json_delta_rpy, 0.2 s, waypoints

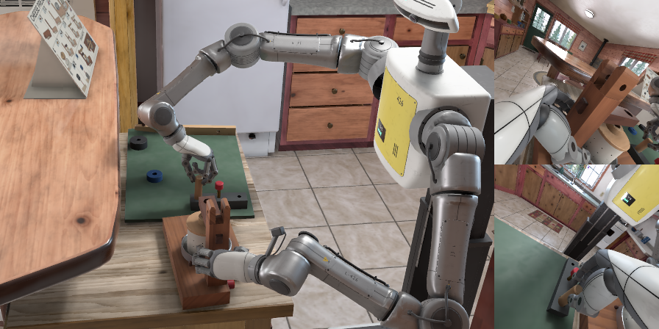R 605 -177 107, 0 0 -100, -98 19 0, 12, tips 17 38 133, 25 64 134, 6 68 135, -11 44 67. L 598 191 137, 5 -90 -42, -100 -5 -1, 72, tips 11 -7 134, 25 -95 135, 6 -95 135, -12 -96 131. Base. Camera 812 1472 1163, -18 -84 -52, -98 18 5

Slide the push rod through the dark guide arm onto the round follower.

{"right": {"position": {"x": -0.3, "y": 1.0, "z": 19.7}, "rotation": {"roll": 0.0, "pitch": -0.1, "yaw": 0.0}, "grip": 0.00, "thumb": {"thumb_x": 1.0, "thumb_y": 18.0, "thumb_z": -7.0}, "index": {"index_x": -1.4, "index_y": -7.3, "index_z": -3.1}, "middle": {"middle_x": -0.1, "middle_y": -12.4, "middle_z": -5.5}, "ring": {"ring_x": 0.0, "ring_y": 0.5, "ring_z": -3.0}}, "left": {"position": {"x": 0.1, "y": 0.4, "z": -0.3}, "grip": 0.70, "thumb": {"thumb_x": 0.4, "thumb_y": -0.4, "thumb_z": -0.2}, "index": {"index_x": 0.0, "index_y": -0.3, "index_z": 0.2}, "middle": {"middle_x": 0.3, "middle_y": -1.1, "middle_z": 0.1}, "ring": {"ring_x": 0.0, "ring_y": -0.5, "ring_z": 0.0}}, "base": {"forward": 0.1, "left": 0.5, "turn_left": 0.0}}
